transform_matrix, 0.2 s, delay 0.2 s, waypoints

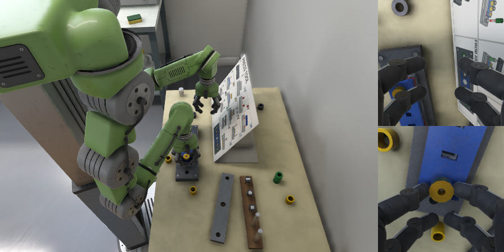R 235 -89 81, 0 -7 -100, 100 -6 0, 21, tips 18 -18 147, 18 20 147, -18 10 145, -18 -11 145. L 388 85 149, 0 0 -100, 88 -48 0, 33, tips 19 25 147, 18 -24 146, -18 -24 147, -18 24 146. Base. Camera 113 -603 927, 17 62 -77, 94 -32 -5
right matrix: 0.063 0.998 -0.004 0.235 0.996 -0.063 -0.068 -0.089 -0.068 0.000 -0.998 0.081; gripper: 0.021; thumb: 0.018 -0.018 0.147; index: 0.018 0.020 0.147; middle: -0.018 0.010 0.145; ring: -0.018 -0.011 0.145
left matrix: 0.476 0.879 -0.003 0.388 0.879 -0.476 -0.004 0.085 -0.005 -0.001 -1.000 0.149; gripper: 0.033; thumb: 0.019 0.025 0.147; index: 0.018 -0.024 0.146; middle: -0.018 -0.024 0.147; ring: -0.018 0.024 0.146
base: 0.000 0.000 0.000

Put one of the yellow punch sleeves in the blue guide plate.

right matrix: -0.042 0.999 0.003 0.236 0.997 0.042 -0.069 -0.090 -0.069 0.000 -0.998 0.082; gripper: 0.028; thumb: 0.018 -0.022 0.147; index: 0.018 0.022 0.147; middle: -0.018 0.012 0.145; ring: -0.018 -0.012 0.144
left matrix: 0.479 0.878 -0.001 0.388 0.878 -0.479 -0.005 0.084 -0.005 0.002 -1.000 0.149; middle: -0.018 -0.024 0.146
